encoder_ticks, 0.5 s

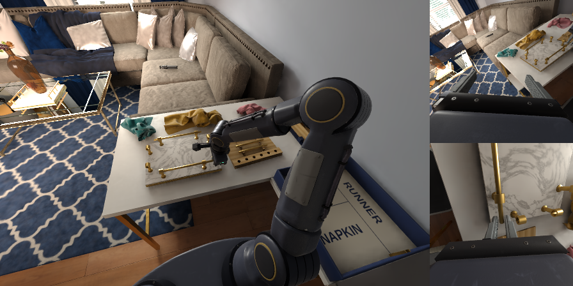R joints 4 28 14 113 -47 36 -43, 471 -174 66, 26 4 -96, 96 -8 26, 15. L joints 38 -9 -17 95 53 77 57, 377 443 370, 81 -41 -42, -56 -73 -38, 110. Torso joints 416. Base. Head -19 47. Camera 47 -25 669, 64 -22 -74, -33 -94 0
2099,2361,2210,3333,1509,2458,1560,15,2481,1944,1851,3127,2650,2921,2698,110,416,0,0,2048,1830,2588

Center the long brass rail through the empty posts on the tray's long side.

2092,2364,2210,3331,1508,2461,1567,0,2481,1944,1851,3127,2650,2921,2698,110,416,0,0,2048,1830,2588
